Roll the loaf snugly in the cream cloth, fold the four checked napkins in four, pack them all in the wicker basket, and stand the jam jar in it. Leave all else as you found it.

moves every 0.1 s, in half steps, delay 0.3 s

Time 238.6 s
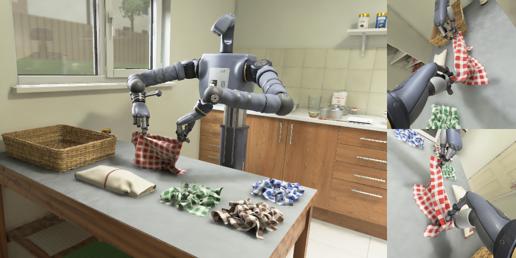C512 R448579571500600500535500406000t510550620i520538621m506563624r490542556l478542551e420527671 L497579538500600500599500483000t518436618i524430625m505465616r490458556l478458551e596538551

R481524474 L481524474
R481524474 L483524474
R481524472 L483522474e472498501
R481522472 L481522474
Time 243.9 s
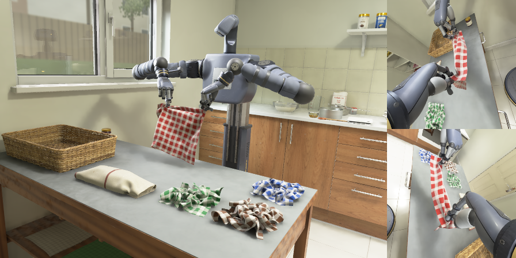C512 R474549610500600500535501406000t510550620i521538621m506563624r490542556l478542551e422514698 L524549576500600500599500484000t518436618i524430625m505465616r490458556l478458551e621525560

B476500500
B491500500
hold
hold
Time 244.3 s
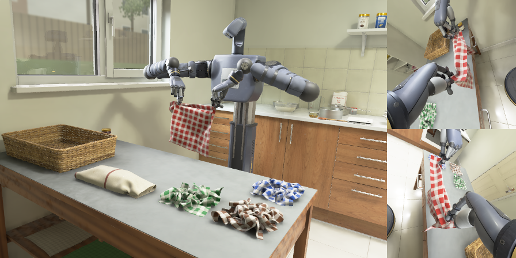C512 R486549628499600500535500406000t510550620i521538621m506563624r490542556l478542551e434514716 L536548594500600499599500483000t518436618i524430625m505465616r490458556l478458551e633525577

hold
hold
B500500500
hold
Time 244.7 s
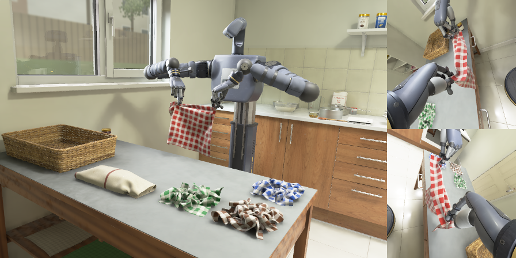C512 R486549628499600500535500406000t510550620i521538621m506563624r490542556l478542551e435514718 L535549594500600500599500483000t518436618i524430625m505465616r490458556l478458551e634525579

hold
hold
hold
hold
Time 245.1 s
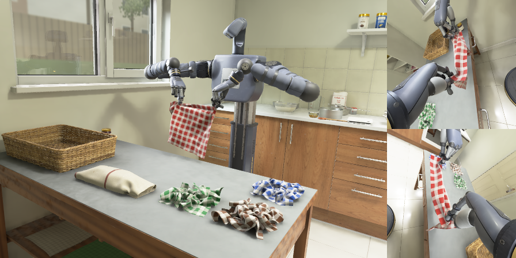C512 R486549629499600500535500406000t510550620i521538621m506563624r490542556l478542551e435514718 L536549594500600500599500483000t518436618i524430625m505465616r490458556l478458551e634525579

hold
hold
hold
hold
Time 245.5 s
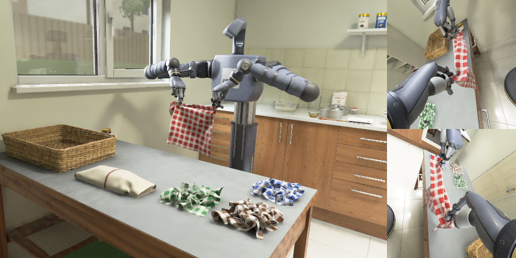C512 R486549629499600500535500406000t510550620i521538621m506563624r490542556l478542551e435514718 L536549594500600500599500483000t518436618i524430625m505465616r490458556l478458551e634525579

hold
hold
hold
hold
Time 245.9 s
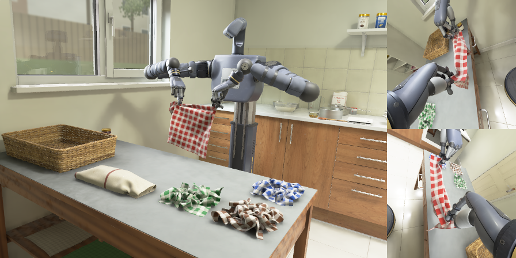C512 R486549628499600500535500406000t510550620i521538621m506563624r490542556l478542551e435514718 L536549594500600500599500483000t518436618i524430625m505465616r490458556l478458551e634525579

hold
hold
hold
hold
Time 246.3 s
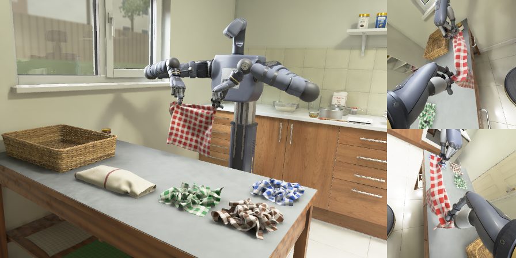C512 R486549628499600500535500406000t510550620i521538621m506563624r490542556l478542551e435514718 L536549594500600500599500483000t518436618i524430625m505465616r490458556l478458551e634525579

hold
hold
hold
hold
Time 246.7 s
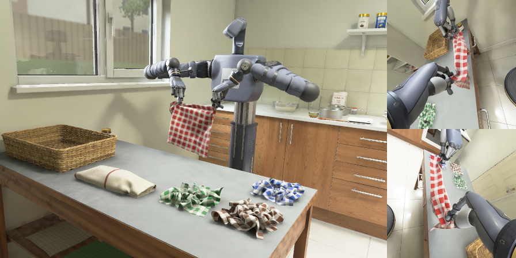C512 R486549628499600500535500406000t510550620i521538621m506563624r490542556l478542551e435514718 L536549594500600500599500483000t518436618i524430625m505465616r490458556l478458551e634525579

hold
hold
hold
hold
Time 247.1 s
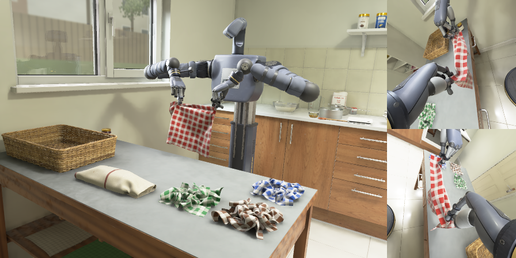C512 R486549628499600500535500406000t510550620i521538621m506563624r490542556l478542551e435514718 L536549594500600500599500483000t518436618i524430625m505465616r490458556l478458551e634525579

hold
hold
hold
hold
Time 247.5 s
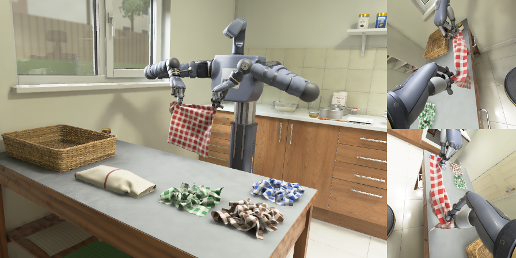C512 R486549628499600500535500406000t510550620i521538621m506563624r490542556l478542551e435514718 L536549594500600500599500483000t518436618i524430625m505465616r490458556l478458551e634525579

hold
hold
hold
hold
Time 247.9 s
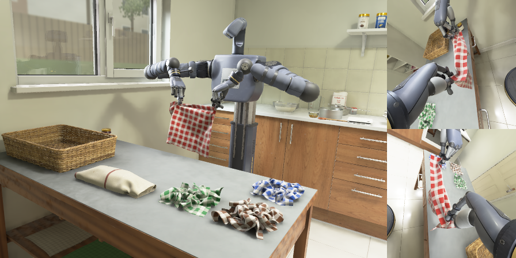C512 R486549628499600500535500406000t510550620i521538621m506563624r490542556l478542551e435514718 L536549594500600500599500483000t518436618i524430625m505465616r490458556l478458551e634525579

hold
hold
hold
hold
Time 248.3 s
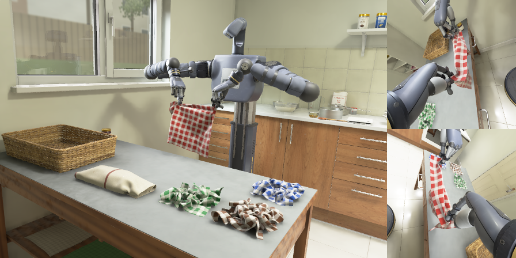C512 R486549628499600500535500406000t510550620i521538621m506563624r490542556l478542551e435514718 L536549594500600500599500483000t518436618i524430625m505465616r490458556l478458551e634525579

hold
hold
hold
hold
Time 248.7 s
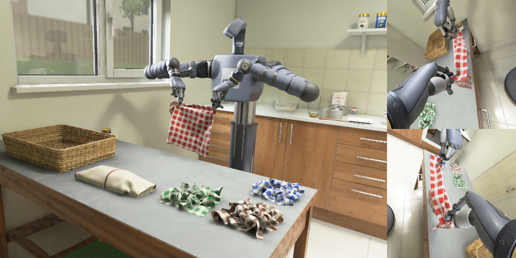C512 R486549628499600500535500406000t510550620i521538621m506563624r490542556l478542551e435514718 L536549594500600500599500483000t518436618i524430625m505465616r490458556l478458551e634525579

hold
hold
hold
hold
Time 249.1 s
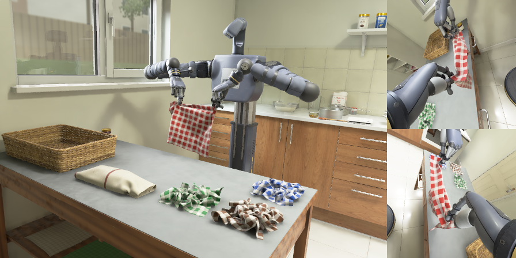C512 R486549628499600500535500406000t510550620i521538621m506563624r490542556l478542551e435514718 L536549594500600500599500483000t518436618i524430625m505465616r490458556l478458551e634525579

hold
hold
hold
hold
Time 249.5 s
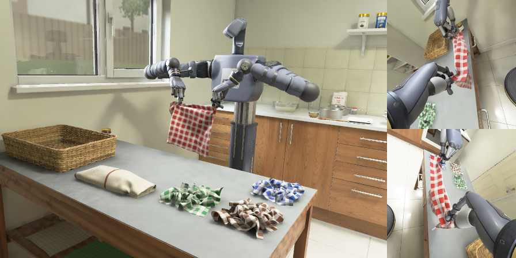C512 R486549628499600500535500406000t510550620i521538621m506563624r490542556l478542551e435514718 L536549594500600500599500483000t518436618i524430625m505465616r490458556l478458551e634525579

hold
hold
hold
hold
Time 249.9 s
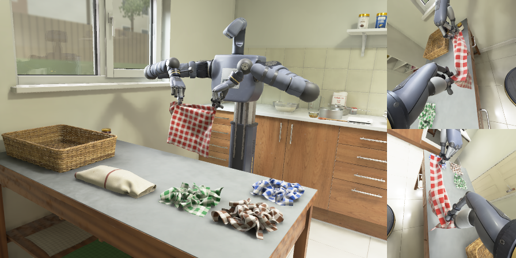C512 R486549628499600500535500406000t510550620i521538621m506563624r490542556l478542551e435514718 L536549594500600500599500483000t518436618i524430625m505465616r490458556l478458551e634525579

hold
R504502506 L504502506
R508504512 L508504512
R512508520 L514508520
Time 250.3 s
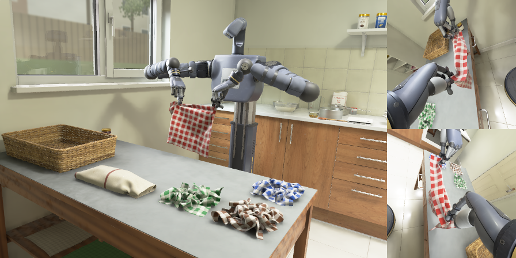C512 R486549628499600500535500406000t510550620i521538621m506563624r490542556l478542551e435514718 L536549594500600500599500483000t518436618i524430625m505465616r490458556l478458551e634525579

R519508526 L519508526
R521510528 L519510528
R519510528 L519510528
R517510528 L519510528
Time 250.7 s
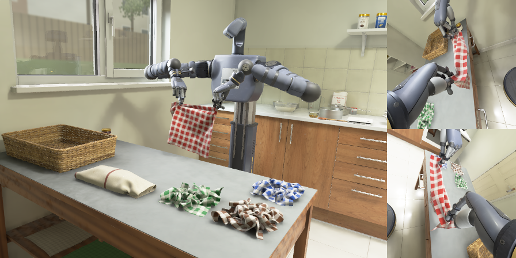C512 R488550631499600500535500406000t510550620i521538621m506563624r490542556l478542551e435514719 L538550597500600500599500483000t518436618i524430625m505465616r490458556l478458551e636526579

R517510526500500498500 L519512528
R514516522 L516518522
R512524516 L510524516
R506530508 L506530508
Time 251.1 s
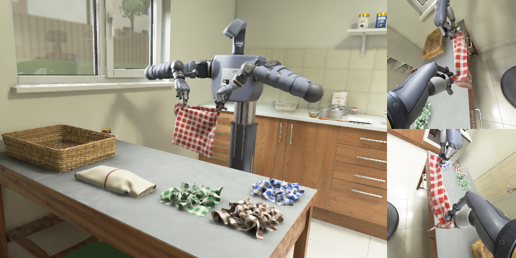C512 R492552637499600500535500406000t510550620i521538621m506563624r490542556l478542551e436515723 L542552603500600500599500483000t518436618i524430625m505465616r490458556l478458551e639526581

R500538502 L502538502
R500540500 L500540498
R500540500 L500540500
R500540500 L500540500
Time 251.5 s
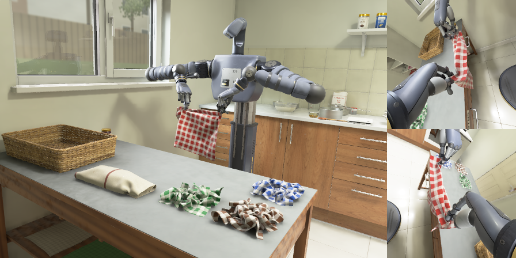C512 R494557640500600500535500406000t510550620i521538621m506563624r490542556l478542551e436517725 L544557606500600500599500483000t518436618i524430625m505465616r490458556l478458551e643528583

R500540500 L500540498
R498538498 L498538496
R494534492 L496536494
R492532488 L492532490
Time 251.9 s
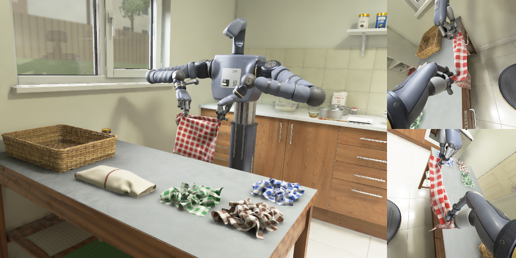C512 R494566640500600500535500406000t510550620i521538621m506563624r490542556l478542551e437521726 L544566606500600500599500483000t518436618i524430625m505465616r490458556l478458551e644531584

R490532486 L490532484
R490530484 L490530484
R490530484 L490528484
R492524488e500502492 L492524488
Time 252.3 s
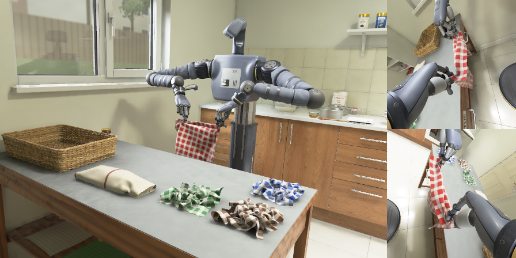C512 R493574638500600500535500406000t510550620i521538621m506563624r490542556l478542551e437524726 L542574604500600500599500483000t518436618i524430625m505465616r490458556l478458551e644534586

R494516492 L494516492
R496506496 L498508494
hold
R500500500
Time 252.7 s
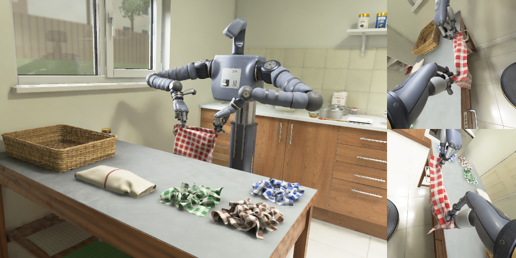C512 R491580635500600500535500406000t510550620i521538621m506563624r490542556l478542551e438526725 L540580601500600500599500483000t518436618i524430625m505465616r490458556l478458551e643537586

hold
hold
hold
hold
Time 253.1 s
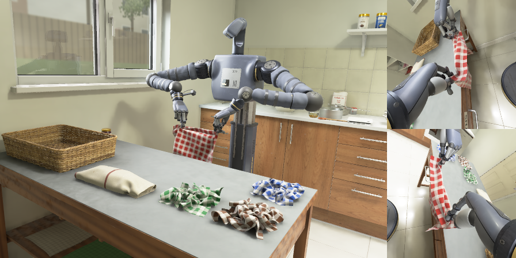C512 R491581635500600500535500406000t510550620i521538621m506563624r490542556l478542551e438526724 L540581601500600500599500483000t518436618i524430625m505465616r490458556l478458551e643537586

hold
hold
hold
hold
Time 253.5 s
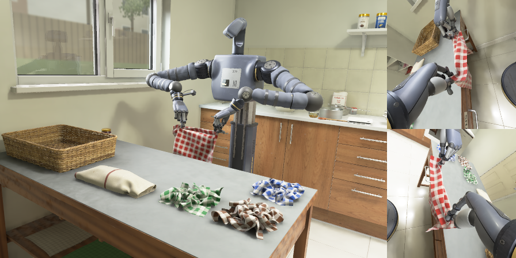C512 R491581635500600500535500406000t510550620i521538621m506563624r490542556l478542551e438526724 L540581601500600500599500483000t518436618i524430625m505465616r490458556l478458551e643537586

hold
hold
hold
hold
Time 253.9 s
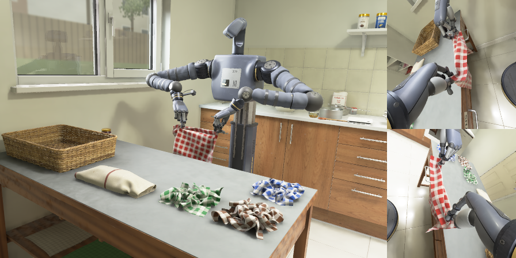C512 R491581635500600500535500406000t510550620i521538621m506563624r490542556l478542551e438526724 L540581601500600500599500483000t518436618i524430625m505465616r490458556l478458551e643537586

hold
hold
L500502500
R498506498 L498508498
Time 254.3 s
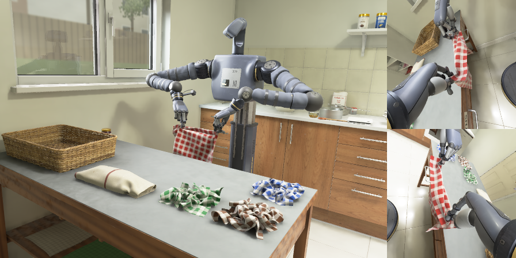C512 R491581635500600500535500406000t510550620i521538621m506563624r490542556l478542551e438526724 L540581601500600500599500483000t518436618i524430625m505465616r490458556l478458551e643537586

R494514494 L496514494
R492524488 L492522490
R490530486 L490530486
R490532486 L490532484
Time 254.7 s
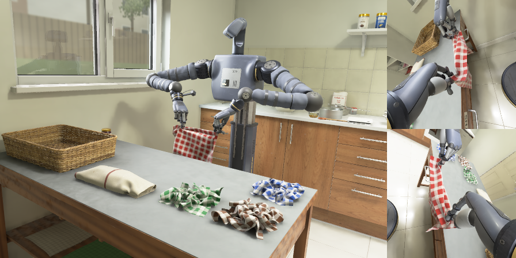C512 R490582634500600500535500406000t510550620i521538621m506563624r490542556l478542551e438526724 L540582600500600500599500483000t518436618i524430625m505465616r490458556l478458551e642537586

R490532484 L492532484
R490532484 L490532486
R490532486 L490532486
R488528484 L490528484
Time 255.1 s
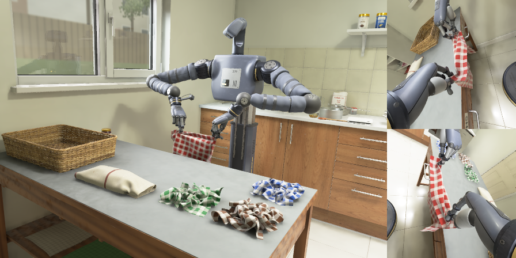C512 R488588631500600500535500406000t510550620i521538621m506563624r490542556l478542551e438529722 L538588597500600500599500483000t518436618i524430625m505465616r490458556l478458551e641540587

R486524480 L488524480
R486520478 L486520478
R486518478 L486516478
R486516478 L486514478
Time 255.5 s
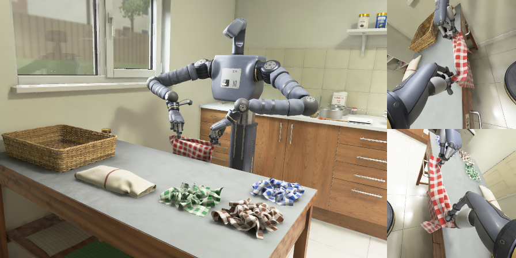C512 R486595628500600500535500406000t510550620i521538621m506563624r490542556l478542551e439532720 L535595594500600500599500483000t518436618i524430625m505465616r490458556l478458551e639543587

R484514478 L483514476e482500494
R483514476 L483516476
R483516476 L486516478
R484516478 L486516478
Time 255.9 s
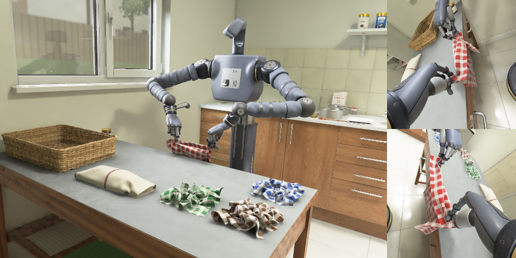C512 R483599623500600500535500406000t510550620i521538621m506563624r490542556l478542551e440534717 L532598589500600500599500483000t518436618i524430625m505465616r490458556l478458551e635544587

R486514478 L483514476
R483512476 L483512476
R483508474m499484493 L483508474
R481504474 L481504472
